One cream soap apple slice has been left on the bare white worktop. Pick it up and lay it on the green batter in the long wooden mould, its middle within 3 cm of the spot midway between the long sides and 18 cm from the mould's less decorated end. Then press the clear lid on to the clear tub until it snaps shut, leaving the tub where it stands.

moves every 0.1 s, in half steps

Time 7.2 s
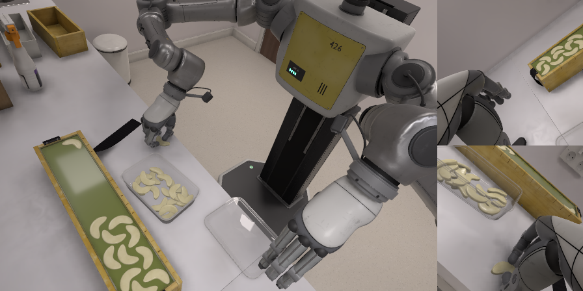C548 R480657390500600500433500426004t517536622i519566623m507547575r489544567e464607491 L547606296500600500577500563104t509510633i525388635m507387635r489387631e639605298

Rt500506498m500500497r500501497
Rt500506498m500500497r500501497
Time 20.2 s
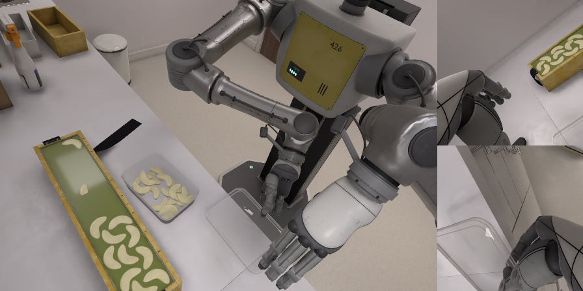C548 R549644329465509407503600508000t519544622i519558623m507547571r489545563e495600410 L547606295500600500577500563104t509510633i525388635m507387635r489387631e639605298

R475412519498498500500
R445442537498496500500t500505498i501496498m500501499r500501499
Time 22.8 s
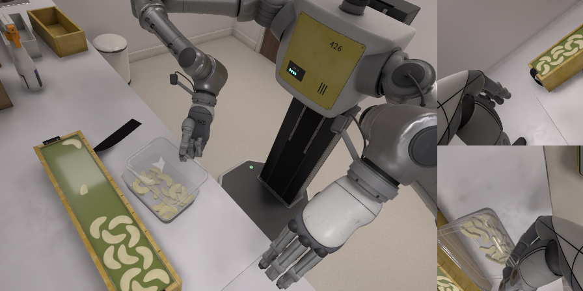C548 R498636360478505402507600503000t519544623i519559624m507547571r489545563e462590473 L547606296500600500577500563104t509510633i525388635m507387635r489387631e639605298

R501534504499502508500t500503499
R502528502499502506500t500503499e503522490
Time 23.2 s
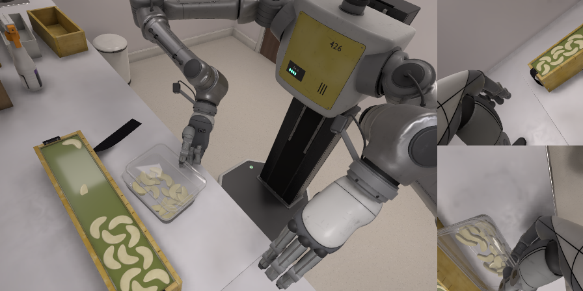C548 R498642360477503403502600502000t519544623i519559624m507547572r489545563e462595472 L547606296500600500577500563104t509510633i525388635m507387635r489387631e639605298

R501502504
hold
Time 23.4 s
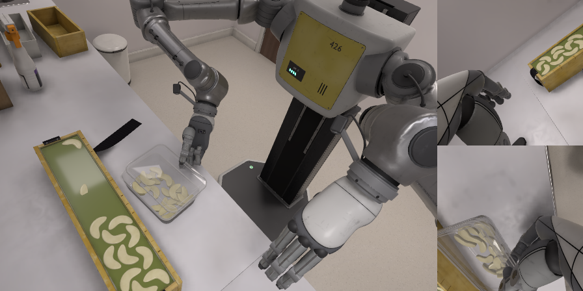C548 R498643360477503403502600502000t519544622i519558624m507547572r489545564e462596472 L547606295500600500577500563104t509510633i525388635m507387635r489387631e639605298

hold
R500498500504500499500t500503499i501498499
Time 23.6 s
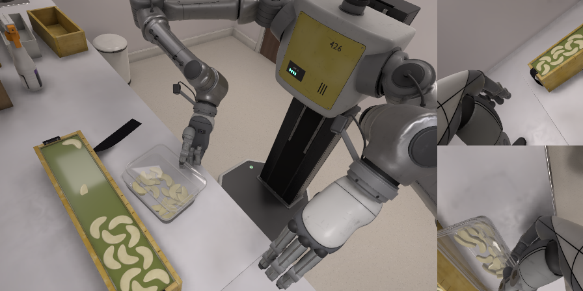C548 R498643360477503403502600502000t519544622i519558624m507547572r489545564e462596472 L547606296500600500577500563104t509510633i525388635m507387635r489387631e639605298

R500498500508500497500t500501500i500499500
R500500500512500498500t500499500i500501500
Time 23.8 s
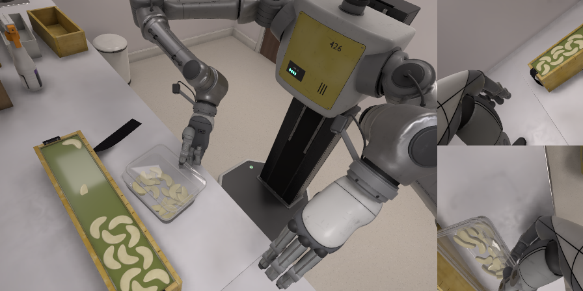C548 R498643360477506403503600505000t519544622i520559624m507547572r489545564e462594471 L547606296500600500577500563104t509510633i525388635m507387635r489387631e639605298

R500502498514500498500
R500502498516498498500t500499500i500501500
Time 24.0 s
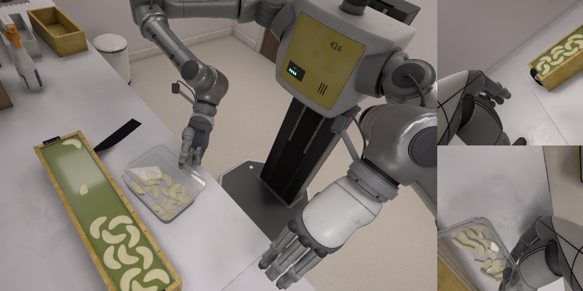C548 R498644359477511403504599511000t518543622i519559624m507547572r489545564e462592469 L547606296500600500577500563104t509510633i525388635m507387635r489387631e639605298

R498500498519498496500t500499500i500501500
R498500498519498496500t499497500i499503500
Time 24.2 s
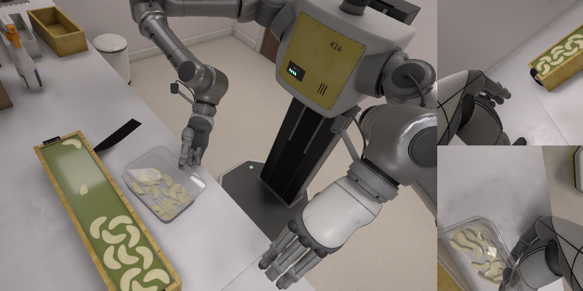C548 R498644359478518404505598517000t518542622i519560624m507547572r489545564e462589467 L547606295500600500577500563104t509510633i525388635m507387635r489387631e639605298

R498502498519500496500t499493500i499506500m500500502r500499502
R498502498521500497500t498490500i498509500r500499504
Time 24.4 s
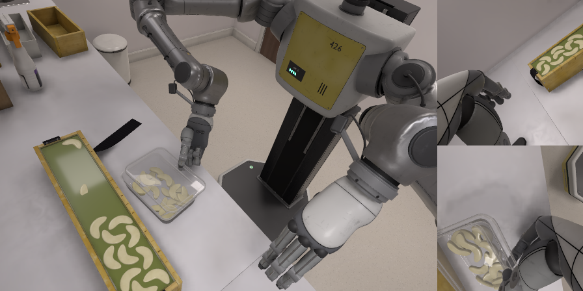C548 R498645358479525406506597524000t518539622i519563624m507547572r489545565e463587465 L547606296500600500577500563104t509510633i525388635m507387635r489387631e639605298

R500502498521498497500t499490500i499509500m500500502r500499505e503476474
R509500507512498498500m500500502r500499504
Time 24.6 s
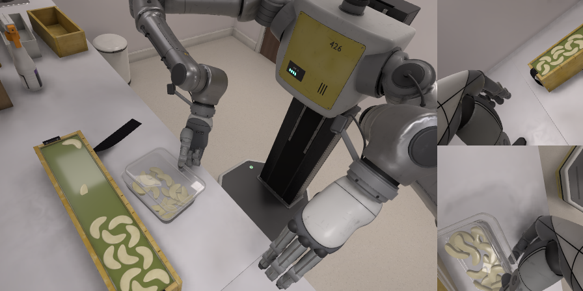C548 R498645358480532408507595531009t517533622i518569624m507547574r489544568e463584462 L547606295500600500577500563104t509510633i525388635m507387635r489387631e639605298

R517500521m500500502r500499503
R521492527m500500506
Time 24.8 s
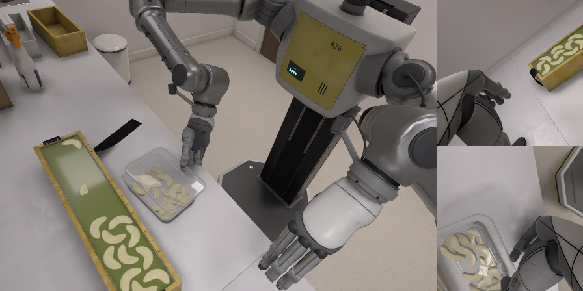C548 R499646360480534408508594533013t516530622i518572624m507547575r489543570e463584462 L547606295500600500577500563104t509510633i525388635m507387635r489387631e639605298

R517484526
R509478519
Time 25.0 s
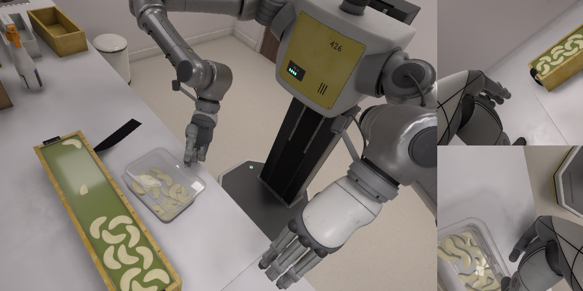C548 R501644362480534408508594533013t516530622i518572624m507547579r489543571e463583463 L547606296500600500577500563104t509510633i525388635m507387635r489387631e639605298

R503476510
R499484504
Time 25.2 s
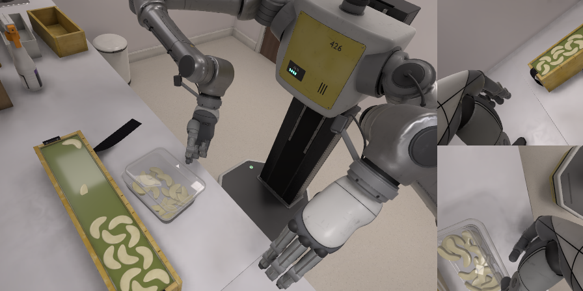C548 R501642363480534408507594533013t516530622i518572624m507547580r489543571e463581464 L547606296500600500577500563104t509510633i525388635m507387635r489387631e640605298

hold
hold
hold
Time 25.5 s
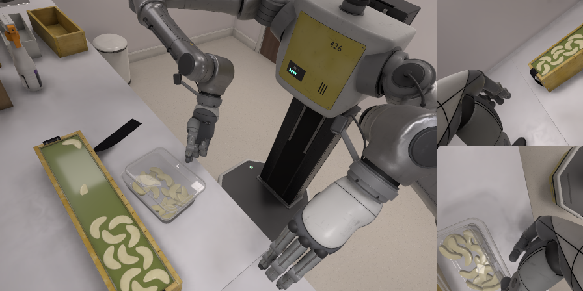C548 R501641363480534408508594533013t516530622i518572624m507547580r489543571e463581464 L547606295500600500577500563104t509510633i525388635m507387635r489387631e639605298

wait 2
R499498504
hold
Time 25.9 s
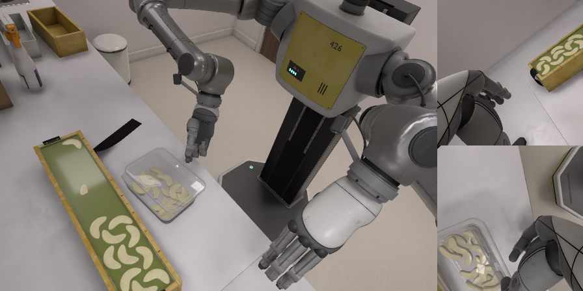C548 R501641364480534408508594533013t516530622i518572624m507547580r489543571e463581465 L547606295500600500577500563104t509510633i525388635m507387635r489387631e639605298

hold
hold
R491498493
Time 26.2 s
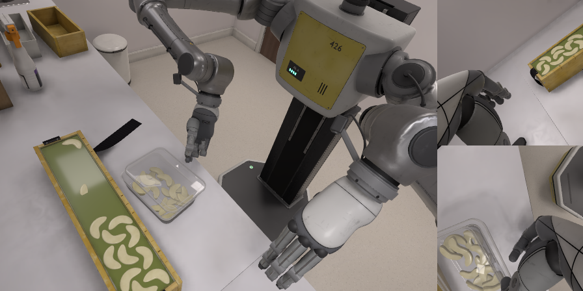C548 R501641364480534408508594533013t516530622i518572624m507547580r489543571e463581465 L547606296500600500577500563104t509510633i525388635m507387635r489387631e639605298

R482498483e501496494
R480498483
